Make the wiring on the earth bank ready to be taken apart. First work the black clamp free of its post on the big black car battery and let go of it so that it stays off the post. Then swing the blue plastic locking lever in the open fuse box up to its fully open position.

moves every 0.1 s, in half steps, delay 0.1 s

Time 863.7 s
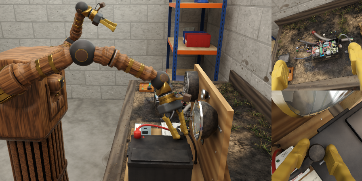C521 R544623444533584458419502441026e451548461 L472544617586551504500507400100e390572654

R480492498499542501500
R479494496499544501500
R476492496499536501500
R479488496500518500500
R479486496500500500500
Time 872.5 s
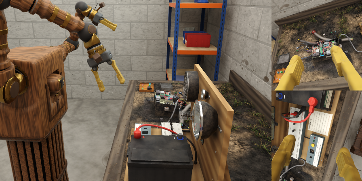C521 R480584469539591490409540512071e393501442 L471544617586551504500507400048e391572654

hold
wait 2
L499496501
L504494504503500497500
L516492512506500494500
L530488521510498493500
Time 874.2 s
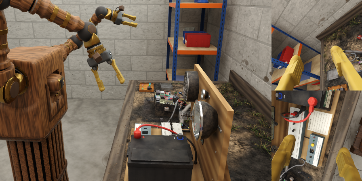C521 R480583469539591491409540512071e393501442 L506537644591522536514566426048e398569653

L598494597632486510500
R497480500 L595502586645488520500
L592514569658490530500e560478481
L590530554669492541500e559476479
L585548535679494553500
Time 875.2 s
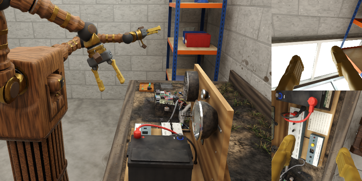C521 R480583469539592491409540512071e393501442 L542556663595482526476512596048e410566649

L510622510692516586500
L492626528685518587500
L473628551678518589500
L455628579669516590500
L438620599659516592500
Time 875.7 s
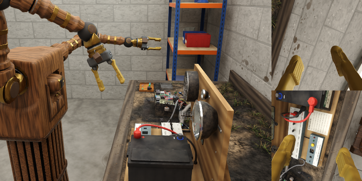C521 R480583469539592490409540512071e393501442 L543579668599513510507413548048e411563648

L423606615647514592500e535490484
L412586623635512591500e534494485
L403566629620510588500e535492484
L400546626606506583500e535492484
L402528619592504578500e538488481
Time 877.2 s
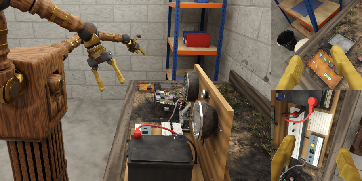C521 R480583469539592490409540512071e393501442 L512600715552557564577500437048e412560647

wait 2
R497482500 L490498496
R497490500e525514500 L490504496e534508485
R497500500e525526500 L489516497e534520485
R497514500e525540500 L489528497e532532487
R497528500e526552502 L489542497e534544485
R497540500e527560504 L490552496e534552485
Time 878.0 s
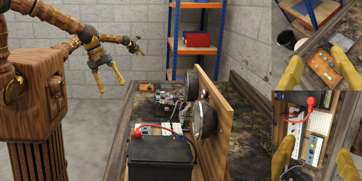C521 R480586469540591490409540512071e393503441 L512604715552557564578500437048e412562647

R497552500e530564507 L490564496e534558485
R497554500e530564507 L490564496e534560485
R497552500e530564507 L489562497e534558485
R497548500e528564505 L489556497e532558487
R497548500e530564504 L489554497e532556487
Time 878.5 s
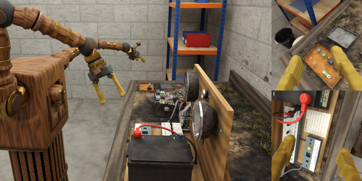C521 R480599469540591490410541512071e393516442 L512617715552557564578500437048e412575647

R497546500e528564502 L490552496e532556487
R497548500e528564502 L490554496e532556487
R497550500e530564504 L490556496e532556487
R497548500e530564504 L490554496e532556487
R497546500e528564502 L490552496e532556487
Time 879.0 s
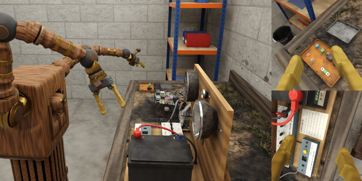C521 R480610469540591490410541512071e393527442 L512629715552557564578500437048e412586647

R497548500e530564501 L490554496e532556487
R497546500e530564501 L491552497e531556485
R497548500e528564502 L491554497e532556487
R496550501e530564504 L491554497e529556487
R497548500e528564502 L490550496e529556487
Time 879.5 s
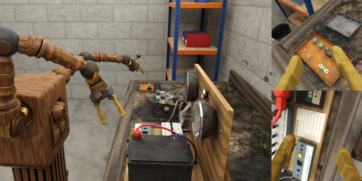C521 R480621469541591490410541512071e393538442 L512640715552557564578500437048e413597647

R497550500e528564502 L490552496e529556487
R497550500e528566502 L490554496e529558487
R497552500e528566502 L491558497e529560487
R497552500e528566502 L491556497e529560487
R497550500e528566502 L491554497e529558487
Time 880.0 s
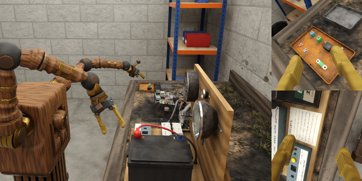C521 R480632469541591490410542512071e393550442 L512651715552557564578500437048e413609647

R497548500e528566499 L491550497e528558488
R497542500e527566498 L491544497e527556487
R497532500e525558497 L491534497e525548488
R497520500e525542500 L491522497
R497506500 L493510496501500499500
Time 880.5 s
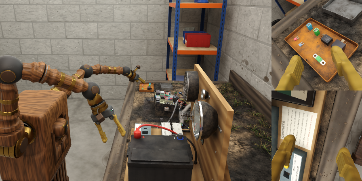C521 R480641469540591490410541512071e393559442 L512659715552557564578500437048e413617646

hold
hold
hold
hold
L496506504504492499473
L502516513506484497500
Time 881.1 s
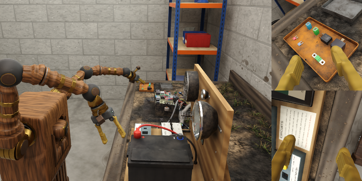C521 R480642469540591490410541512071e393561441 L512660715552556564578500437048e413620646

L509524522511476494500
L512532525513472493500
L510532524513472493500
L507532518511476494500
L503534514507484496500
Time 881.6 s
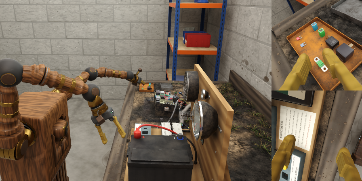C521 R480642469540591490410541512071e393561441 L515665720544550574586501448021e423621642

L497538509
L494536506
L490532502
L490528499
L489524495
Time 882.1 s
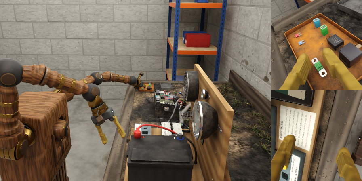C521 R480642469540591490410541512071e393561441 L516673723540548578589500455021e432629637

L490516493
hold
L487510493499500499479
hold
hold
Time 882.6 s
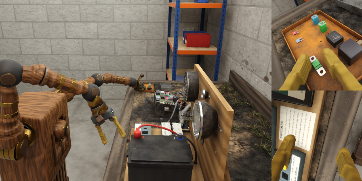C521 R480642469540591491410541512071e393561441 L517675723540547579589501454018e433630637

hold
hold
hold
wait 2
L486486489496498499500
L486468486491496494500
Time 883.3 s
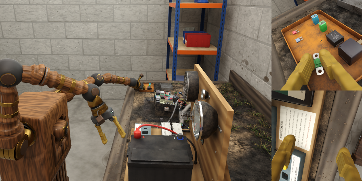C521 R480642469540591490410541512071e393561441 L517675723541547578589500454010e432630637

L485448475487494490500
L489432465484492488500
L494436455480488483500
L498444451473482479500
L499450443467478477500
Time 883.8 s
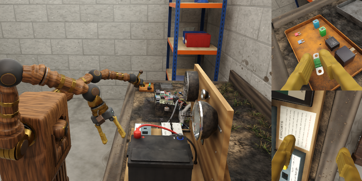C521 R480642469540591490410541512071e393561441 L516667719540551576590491458010e428623639

L503452436464476474500
L506452428463476475500
L506452425461476474500e518482481
L506452425461476474500e518484481
L506452425461474474500
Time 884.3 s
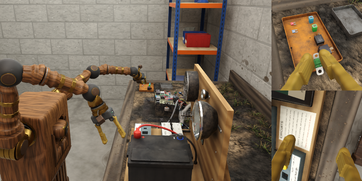C521 R480642469540591490410541512071e393561441 L518658708539562569592468477010e426615638

L506452425461474474500
L507450423461474474500
L507450423461476474500
L506452425461476474500
L509454425461476474500
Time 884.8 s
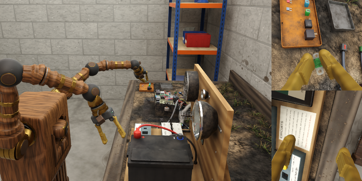C521 R480642469540591490410541512071e393561441 L521649694540572558586450503010e425610637

L509456425461474474500
L509462425463474475500
L506470425461472477500
L507478426460470481500
L504484429462468485500e543502470
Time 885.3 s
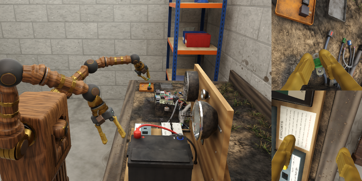C521 R480642469540591490410541512071e393561441 L524641678544578544572440535010e424605634

L506492431460468489500
L503500431462468491500
L504502429460466489500
L506504428460466489500
L506504428459466491500
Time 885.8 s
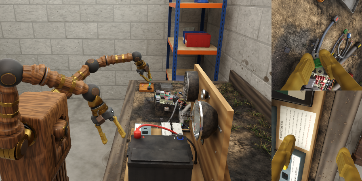C521 R480642469540591490410541512071e393561441 L526640665542585532557448564010e427604632

L504506429459466491500
L504504429460468492500
L506504428462468491500
L506504428460468489500
L506504428459466491500
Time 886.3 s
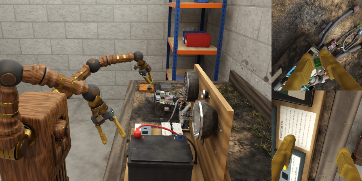C521 R480642469540591490410541512071e393561441 L528641652541589519539464585010e428603630

L506502431459466491500
L507502432462466491500
L506502436464470491500
L505502443469474492500e525514488
L502500455473478493500
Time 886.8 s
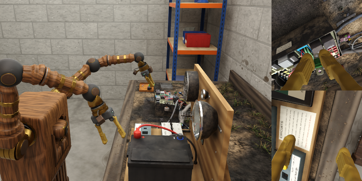C521 R480642469540591490410541512071e393561441 L531642639544590505517486598010e428602629

L501502465479482496500
L500500477486488497500
hold
hold
hold
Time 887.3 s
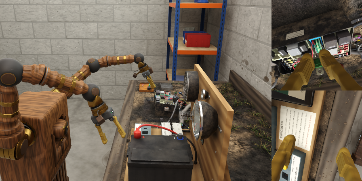C521 R480642469540591490410541512071e393561441 L532642632546589498505500600010e428603630

hold
L499518499506502503500
L503538497513502507500
L506550497514502508500
L504550496513500507500
L500544497509500503500
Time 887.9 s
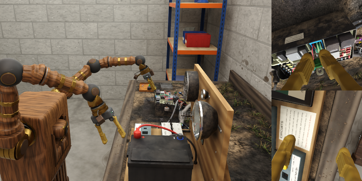C521 R480642469540591490410541512071e393561441 L533647632544590501506496600010e430603629

L497538497
L496526499
L494514500
hold
hold
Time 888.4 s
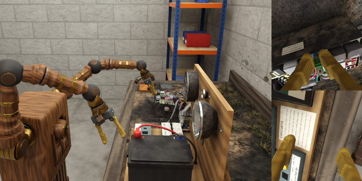C521 R480642469540591490410541512071e393561441 L534654631543590504506492599010e431605629

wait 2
L492502500
L489502500
L486502500
L484504502
L487506502
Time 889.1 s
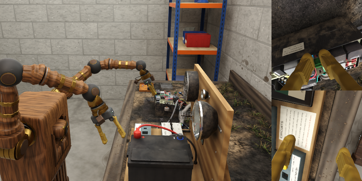C521 R480642469540591490410541512071e393561441 L533654631543590504506492599010e431605629

L490508502
L494508500
L496508499
L497508500
L497506500
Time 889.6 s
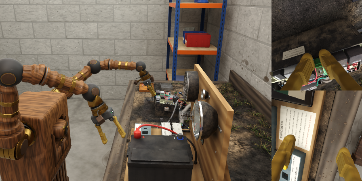C521 R480642469540591490410541512071e393561441 L533656632543590504506492599010e430605630

hold
hold
L496500499
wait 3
L496500499500500500510
L496500499500500500507
L494498500
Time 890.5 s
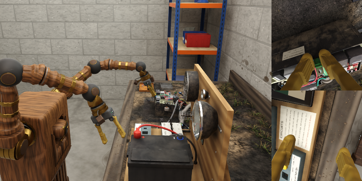C521 R480642469540591490410541512071e393561441 L533656632543590504506492599014e430605630

hold
hold
L494494500507496507500
L494488500516494512500
L496480499523490519500
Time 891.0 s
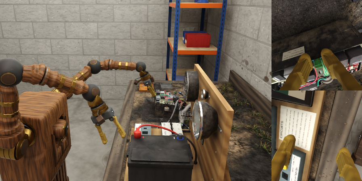C521 R480642469540591490410541512071e393561441 L533656632542590505506492599017e431605630

L496478499527490524505
L497480500529488525500
L499488499529488525500
L500492500529488525500
L501496499527486524500
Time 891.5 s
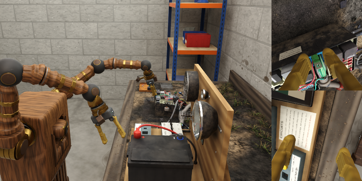C521 R480642469540591490410541512071e393561442 L534653632528593523502476597022e439601618

L500496497514458505500
L497498497500422483500
L491498497488392463500
L490498499482376452500
L490498499478368448500e528532474
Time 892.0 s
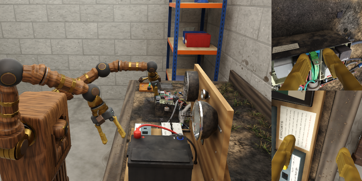C521 R480642469540591490410541512071e393561442 L535652632516592536470470591022e447603607

L490498499478366445500
L490500499478366445500
L490502499478368448496
L492506500484398459500
L492514503490436473500
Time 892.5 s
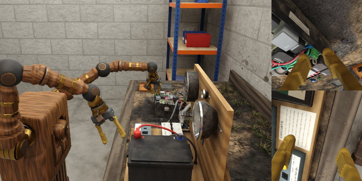C521 R480642469540591490410541512071e393561441 L535653632516592536406503534021e448603606

L490520504
L489520503
L490514502
hold
hold
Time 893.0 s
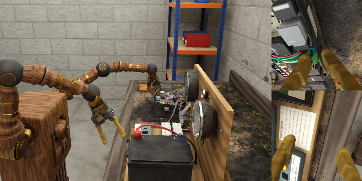C521 R480642469540591490410541512071e393561441 L535656632516592537401515506018e448603606

L490500499500500500482
hold
hold
hold
hold
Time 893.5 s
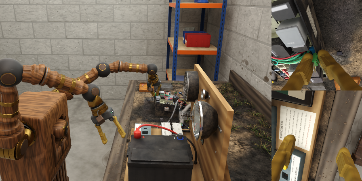C521 R480642469540591490410541512071e393561441 L535656633516592536401515506006e448603606

hold
L493496499489508497500
L493494499479518496500
L493494499477532498500
L493494499482542499500
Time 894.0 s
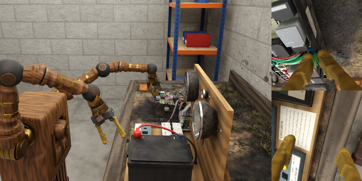C521 R480642469540591490410541512071e393561441 L535656633517593532401515508006e447604608

L493496499492546503500
L494496497501544504500
L494496497517538505500
L494494497528530505500e519512477
L494494497538524504500
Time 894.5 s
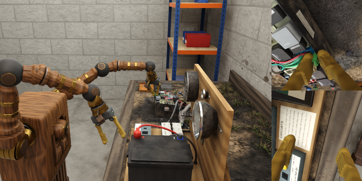C521 R480642469540591490410541512071e393561441 L535656633521595522406514532006e445604612

L494492497542520502500
L494492497544520501500
L494496497538518501500
L494496497527512501500
hold
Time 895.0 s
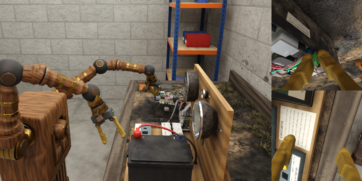C521 R480642469540591490410541512071e393561442 L536655632525586544412501547005e443598609

L493498499506504500500
hold
hold
hold
L494498500493496502500
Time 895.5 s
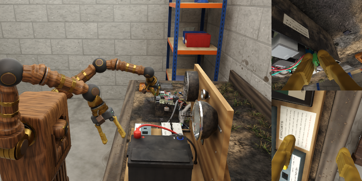C521 R480642469540591490410541512071e393561442 L536654632526583549413498550006e443597608

L496498501486490500500
L496496501476484499500
L499494501472480498500
L499492501469476495500
L501492501472474492500
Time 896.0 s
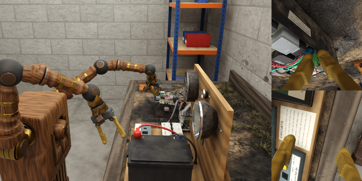C521 R480642469540591490410541512071e393561441 L536654632521590539409504541006e445601608

L503492500480470486500
L504492499488468483500
L506492497495470482500
L506494497497474483500
L507496496497478483500
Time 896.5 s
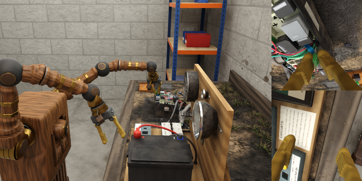C521 R480642469540591490410541512071e393561441 L538652632522591534404515523005e447602607

L508496497497482486500
L506498497498486487500
L503500497498488490500
hold
L494498497
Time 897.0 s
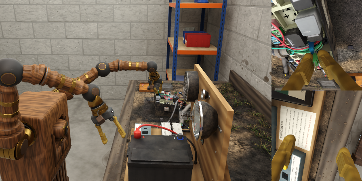C521 R480642469540591490410541512071e393561442 L540652632525590535403523512006e447602606

hold
L494498497
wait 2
L489482497501506499500
L483466500506512500500
L478452509510518501500
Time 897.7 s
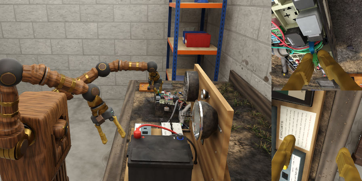C521 R480642469540591490410541512071e393561441 L540651632525590535403523511006e447602606

L472450520513522504500e500504503
L471464536516528507500
L473476549519534510500
L473486563521538512500
L473492571524542515500
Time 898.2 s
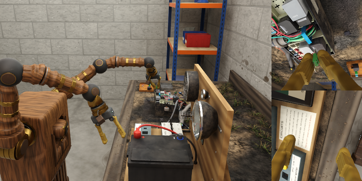C521 R480642469540591490410541512071e393561441 L537644637529588538406519528006e442598610

L473494577526544514500
L473496580527544515500
L475494581527544515500
L475494581527544515500
L473496583526546514500
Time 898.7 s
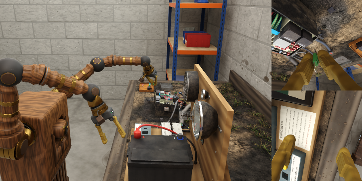C521 R480642469540591490410541512071e393561441 L533643653533584544419501559006e436598619

L473496580526546514500
L473496580526546514500
L473498580527544515500
L472504581529544514500e501538528
L472512581530542515500e501544528
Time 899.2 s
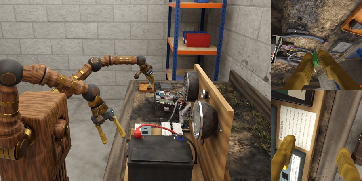C521 R480642469540591490410541512071e393561441 L530642667539580546439485578006e432600625

L468526583531542516500e502544530
L466536584531540519500e503546525
L465544583531540519500
L463548584533538521500
L463550584534538519500
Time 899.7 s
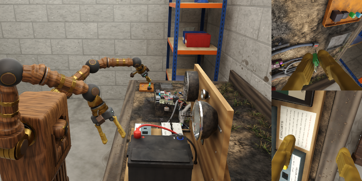C521 R480642469540591491410541512071e393561441 L526647684544575550465463586006e426605633

L462550583534538519500
L462548583534538519500
L463548581533538518500
L463548581533536518500
L463546576530536518500
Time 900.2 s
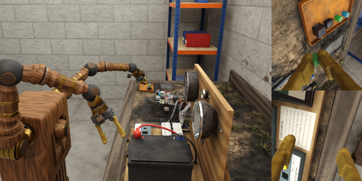C521 R480642469540591490410541512071e393561442 L521657700548569554494441581006e422613640

L469540564529532516500
L474536550523528514500
L479532536517518508500
L483532526511512505500
L488532519
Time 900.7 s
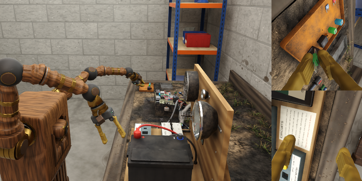C521 R480642469540591490410541512071e393561441 L517666714553565555516429568006e421621643

L490536513
L493536507500500500500
L493532504
L492522500
hold
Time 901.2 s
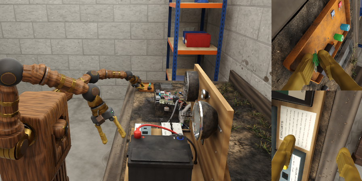C521 R480642469540591490410541512071e393561442 L516673718553564555519427566006e424627642

hold
hold
hold
L491494492500500500510
L490490493500500500512
L490482493
